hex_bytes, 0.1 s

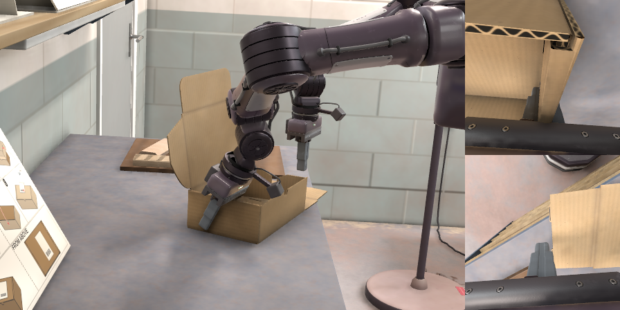R 199 502 1801, 0 100 0, -46 0 -89, 0. L -22 528 1439, -39 90 20, -46 0 -89, 9. Base. Camera 1412, 1 26 97, 100 -5 0

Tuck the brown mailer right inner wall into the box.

7F280084E800800800FFF80680280B800800800F14800800800
